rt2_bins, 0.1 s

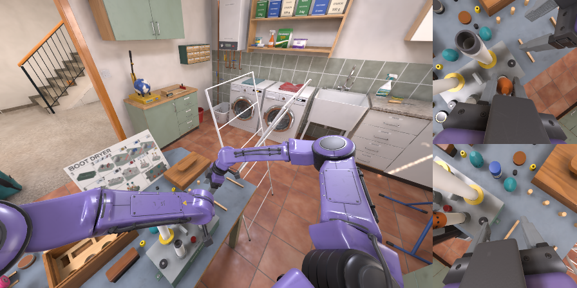R 530 -233 155, 16 39 -91, 93 -37 1, 68. L 426 -149 179, 40 -16 -90, -37 -93 0, 33. Base. Camera 123 -43 743, 70 -41 -59, -50 -86 0

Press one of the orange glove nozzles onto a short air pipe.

0 128 128 128 128 128 128 72 128 128 128 128 128 128 255 128 128 128
